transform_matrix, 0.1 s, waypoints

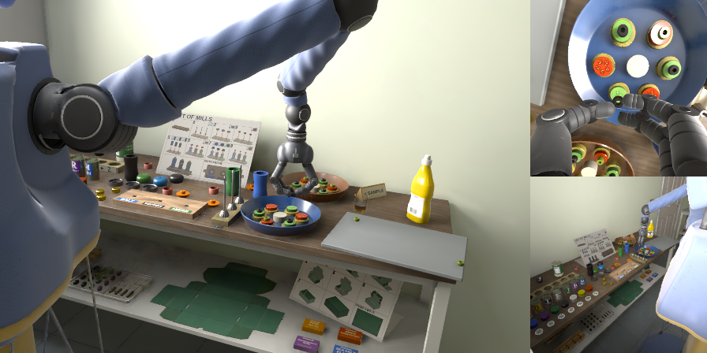R 552 -632 72, 0 0 -100, 0 100 0, 7, tips 0 -17 159, 15 15 160, -15 10 160. Base. Camera -792 -680 577, 94 10 -32, 12 -99 5
matrix: -1.000 -0.001 0.000 0.552 -0.001 1.000 -0.005 -0.632 0.000 -0.005 -1.000 0.072; gripper: 0.007; thumb: 0.000 -0.017 0.159; index: 0.015 0.015 0.160; middle: -0.015 0.010 0.160
base: 0.000 0.000 0.000

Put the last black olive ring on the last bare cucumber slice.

matrix: -1.000 -0.004 -0.001 0.552 -0.004 1.000 -0.003 -0.630 0.001 -0.003 -1.000 0.071; gripper: 0.004; thumb: 0.000 -0.016 0.158; index: 0.015 0.012 0.159; middle: -0.015 0.009 0.160
